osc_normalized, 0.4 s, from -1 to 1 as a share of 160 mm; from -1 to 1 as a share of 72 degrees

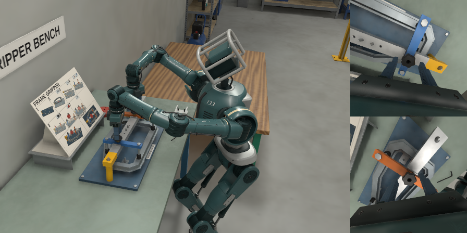R 437 -205 186, 0 -1 -100, -95 -32 1, 56. L 563 26 188, 0 1 -100, 37 93 1, 55. Base. Camera 779 1351 1086, -30 -80 -51, -95 32 5

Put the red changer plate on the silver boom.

[0.180, -0.427, 0.016, -0.081, -0.036, 0.064, -0.47, -0.150, 0.257, 0.158, -0.044, -0.017, 0.170, -0.01, 0.000, 0.000, 0.000]
